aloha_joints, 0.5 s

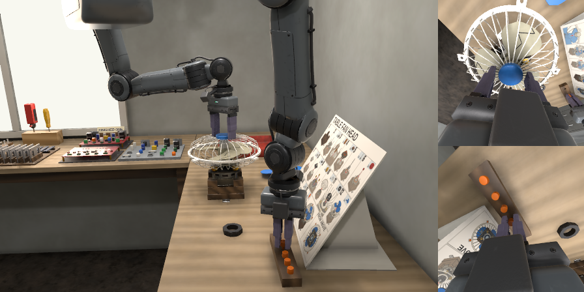R joints 51 68 -122 92 -21 -15 -112, 226 -462 42, 0 0 -100, -64 77 0, 12. L joints 6 0 -54 100 19 -104 48, 320 -52 206, 0 0 -100, 23 -97 0, 64. Torso joints 595. Base. Camera -263 -1033 473, 48 84 -26, 86 -51 -4
[0.100, -0.001, -0.938, 1.737, 0.337, -1.812, 0.837, 0.68, 0.894, 1.183, -2.137, 1.598, -0.367, -0.261, -1.949, 0.13, 0.595, 0.000, 0.000, 0.000]

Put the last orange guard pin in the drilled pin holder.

[0.100, -0.002, -0.938, 1.737, 0.337, -1.812, 0.837, 0.68, 0.873, 1.158, -2.136, 1.565, -0.351, -0.253, -1.945, 0.00, 0.595, 0.000, 0.000, 0.000]
